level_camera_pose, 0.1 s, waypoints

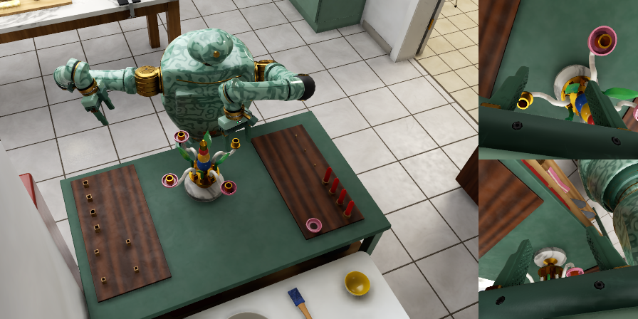R -433 1268 1218, 34 94 -3, 11 0 99, 70. L 49 1238 1066, 13 97 -20, -84 0 -55, 74. Base. Camera 1509, 3 78 63, 100 -4 0
R392817554534594497511500599070 L512809516513597480416500445074 B500500500

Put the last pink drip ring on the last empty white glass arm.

R392817554534594497510499599070 L524814510513597479417500445074
